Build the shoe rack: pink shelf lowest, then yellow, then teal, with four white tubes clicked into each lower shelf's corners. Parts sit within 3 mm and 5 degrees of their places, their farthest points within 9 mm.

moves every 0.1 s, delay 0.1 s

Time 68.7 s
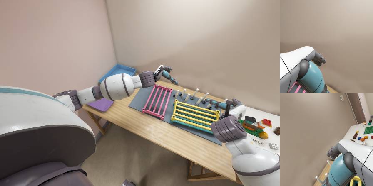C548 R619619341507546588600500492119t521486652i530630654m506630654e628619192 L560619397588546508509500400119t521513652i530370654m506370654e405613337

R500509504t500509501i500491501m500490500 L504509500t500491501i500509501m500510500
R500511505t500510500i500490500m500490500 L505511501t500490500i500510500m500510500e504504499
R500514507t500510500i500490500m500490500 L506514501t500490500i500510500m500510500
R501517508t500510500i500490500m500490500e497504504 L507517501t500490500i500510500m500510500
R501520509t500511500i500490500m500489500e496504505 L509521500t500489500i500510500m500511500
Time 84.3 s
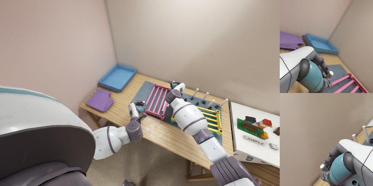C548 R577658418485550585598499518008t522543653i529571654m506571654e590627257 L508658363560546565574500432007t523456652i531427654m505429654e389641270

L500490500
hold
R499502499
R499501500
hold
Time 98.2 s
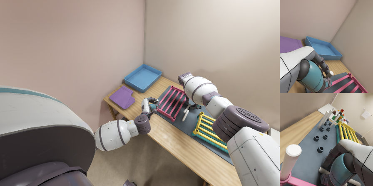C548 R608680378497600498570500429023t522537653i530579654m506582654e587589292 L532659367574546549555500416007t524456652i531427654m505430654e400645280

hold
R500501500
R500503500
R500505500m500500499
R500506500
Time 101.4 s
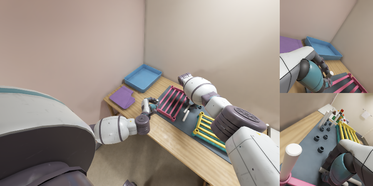C548 R608681378498600498570500429008t521543653i529571655m506572654e586589292 L532659367574546549555500417008t524456653i530427655m505429654e395635301

Le498481532
Lt505484495i499510497e499481531
Le500481530
Lt505485495e501481529
Le503481528
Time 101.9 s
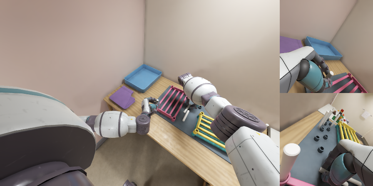C548 R608681378498600498570500429008t521543653i529571655m506572654e586589292 L532659368574546549555500417008t524457653i530427655m506429654e395626316

Le503481527
Le504482526
Le505482525
L500499500500500500500t503491497i500506498m500503499e505484522
Lt501498500i500501500m500501500e504487516
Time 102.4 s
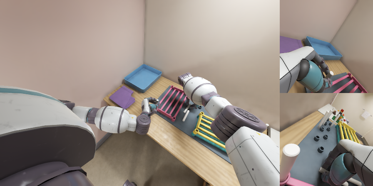C548 R608681378498600498570500429008t521543653i529571655m506572654e586589292 L532659367574546549555500417008t524457653i530427655m506429654e397617329

Lt500501500i500499500m500499500
hold
Li500499500m500499500
L500499500t501500500i500499500m500498500
R498499500 L500496499t501504500i500496500m500495500
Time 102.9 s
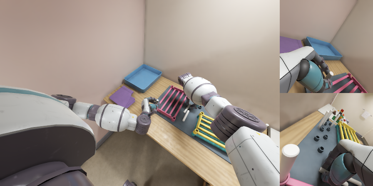C548 R608681378498600498570500429008t521543653i529571655m506572654e586589292 L532659367574546549555500417012t524459653i530425655m505428654e398615331

R498489500 L499492499t499509500i500492500m500490500e499495504
R499478500502499500500 L498487498500500501500t498508500e498493506
R501468499506497499500 L497481498499500502500e497491506
R501466494510495498500 L498477497497499503500t498501500e499493506
R500463488513493497500 L503472498495498505500e507495509
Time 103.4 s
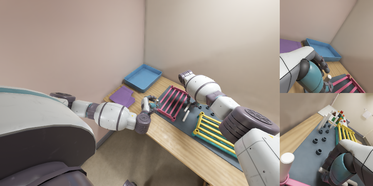C548 R607674378499600501572502430008t521543653i529571655m506572654e595587288 L531654366573548548555500417029t523467653i530417655m505418654e397613332

R499464482515492498500 L509472499493497508500t499500500e516498512
R499468476516491498500 L517476499492497509500e529505513
R499473473516490497500 L525482499491496509500e540511513
R498481470516490497500 L527492498491496510500
R498484469517490497500 L527496499491496510500
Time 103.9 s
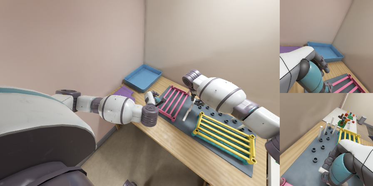C548 R607656371503596527581513443008t521543653i529571655m506572654e622584268 L537643366565561545559497419030t521467653i530416655m505417654e407613338

R498488465517490497500 L523502499491496510500
R497490460517490497500 L521503499491496509500
R496490457517490498500e528511437 L520505499491497510500
R495491455517491498500e520522431 L522507498491497510500e542507505
R493493455517491497500e512531428 L525509499491496510500e545505505
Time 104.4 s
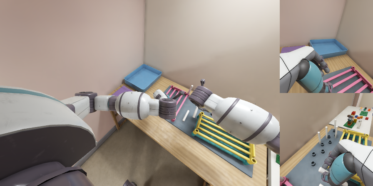C548 R605648351501582557591522466008t521543653i529571655m506572654e641588233 L549644365549579537565495424030t521467653i530416655m505417654e432620341

R491491459517491497500i500489496m500494497e505530430 L528510499492496509500e546496511
R491493468514492497500e501523444 L525509498493498507500e538474527
R493496478510495498500e499516461 L517507499495499505500e528457537
R494498485507496498500e498512471 L510506502496498504500e521464529
R494499487506496499500e497511473 L509507501496498504500e519479516
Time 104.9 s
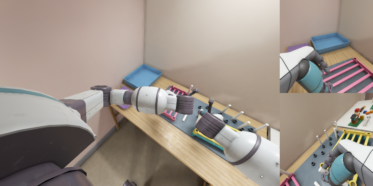C548 R601644336497567574596524483008t521543653i529571655m505572654e641599208 L559648364537588530569495428030t521467653i530416655m505417654e449609353

R494498486507497499500e497511473 L512507499496499504500e520486510
R492495479510495498500e495513463 L519507498495499505500e528482511
R486494470514493497500e490518447 L527513498493498507500e540481510
R481493464517491497500e486520435 L533517499491497509500e549482506
R478492463518491497500e482518433 L536518498491496510500e552486500
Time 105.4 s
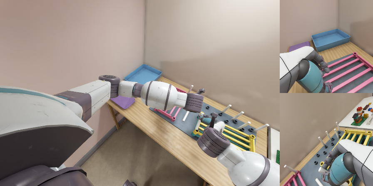C548 R597641327492557582597522494008t521543653i529571655m505572654e640604193 L566653363529593524571495430030t521467653i530416655m505417654e461602356

R478493466518490497500e479516434 L536518498491496510500e552489495
R479495470518490496500e476514438 L535518498491497509500e552490492
R483499476517491497500e477511447 L531517499491497508500e545493490
R488501483514493498500e480508459 L525513499493498507500
R491503488512494498500e479509466 L521512499494498506500
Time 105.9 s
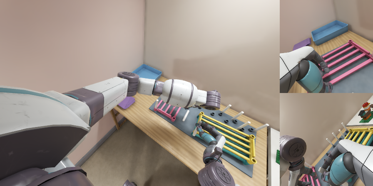C548 R586637311480530593598514517008t521543653i529571655m505572654e627612160 L584663362511599509577497436030t521467653i530416655m505417654e490597353

R492504490511494498500e471515465 L519511499495499505500
R492507490510495498500e460522462 L516508500496499504500
R493509489508496499500e450528461 L512507499497499503500
R493510489507497499500e441530461 L511505499498499502500
R493511490507497499500e432531463 L510506499498499502500
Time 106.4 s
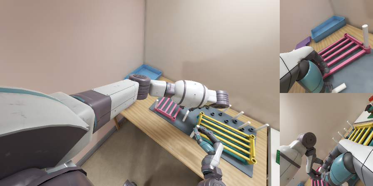C548 R581639306472516595596507528008t521543653i529571655m505572654e607623141 L592668361503600501578499438030t521467653i530416655m505417654e501597348

R494511491508497498500e423531467 L511504500498499502500
R497514494507497499500e415532474 L509505500498499503500
R499515497506498499500e407533484 L508506499498499503500
R501512498505499499500e421526493 L506503500
Re455513498
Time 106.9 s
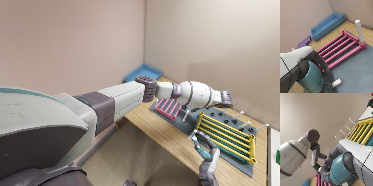C548 R579645303467507594594501533008t521543653i529571655m505572654e568637131 L597670361498600497579500439030t521467653i530416655m505417654e509596344

L501501500500500500500
hold
R500501500
hold
hold
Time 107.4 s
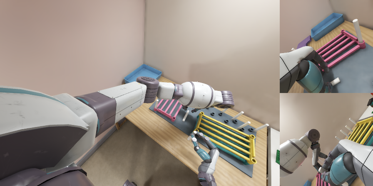C548 R579647303467505594594500533008t521543653i529571655m505572654e564638130 L597671361498600497579500439030t521467653i530416655m505417654e509596344

L499500501
R499500501
hold
hold
L500499500
